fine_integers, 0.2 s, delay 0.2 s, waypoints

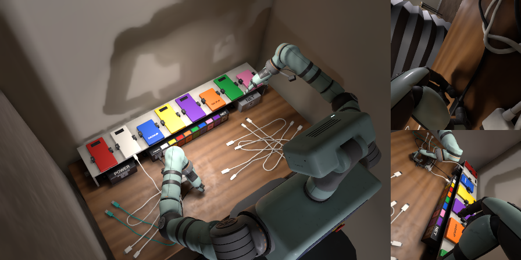R 497 -268 1046, 8 -2 -100, 25 97 0, 61, tips 13 -11 103, 13 89 104, 5 37 62. L 364 105 799, 3 -31 -95, 99 12 0, 9, tips 14 -24 90, 15 -56 91, 6 -36 62. Base. Camera -61 446 2074, 44 -32 -84, -56 -83 2
49684,-26784,104621,3860,30330,-131,6080,1274,-1062,10321,1315,8882,10392,538,3674,6242,36442,10478,79851,19147,21609,-3155,941,1409,-2379,9005,1451,-5562,9077,567,-3597,6190,0,0,0

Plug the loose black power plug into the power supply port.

49757,-26725,104623,3900,30329,-184,6048,1258,-1031,10331,1382,8899,10427,537,3670,6252,36519,10646,79469,19151,21608,-3140,269,1409,-2879,9105,1471,-4980,9186,567,-3569,6136,-25,-1,2
